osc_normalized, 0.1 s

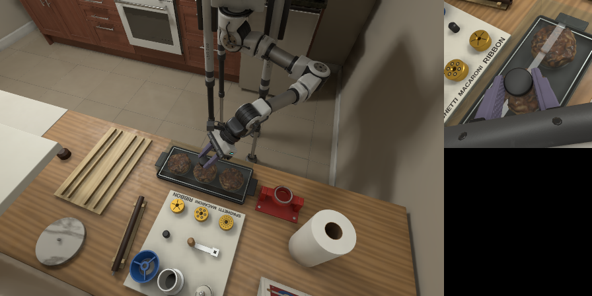R 745 -2 105, 45 -56 -70, -78 -62 0, 37. Base. Camera 1132 154 786, -55 -13 -83, -23 97 0

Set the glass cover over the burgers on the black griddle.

[0.005, 0.005, -0.018, 0.000, 0.000, 0.000, 0.60, 0.000, 0.000, 0.000]
